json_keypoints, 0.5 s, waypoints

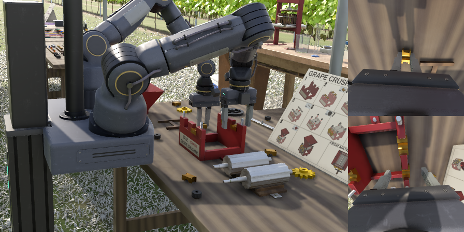R 503 -25 96, 0 1 -100, 100 1 0, 80. L 510 233 21, 0 1 -100, -100 7 0, 20. Base. Camera -255 -1259 519, 38 88 -27, 92 -38 4
{"right": {"points": [502.6, -26.3, 216.2, 452.8, -25.8, 96.1, 552.8, -25.2, 96.3]}, "left": {"points": [510.1, 232.4, 141.3, 490.1, 234.6, 21.3, 530.3, 231.8, 21.3]}, "base": [0.0, 0.0, 0.000]}

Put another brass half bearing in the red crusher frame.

{"right": {"points": [486.5, -66.2, 266.7, 441.5, -44.6, 146.7, 532.1, -87.0, 146.8]}, "left": {"points": [486.6, 204.2, 235.9, 477.1, 204.6, 115.9, 497.2, 203.8, 116.0]}, "base": [-0.2, 0.2, 0.000]}
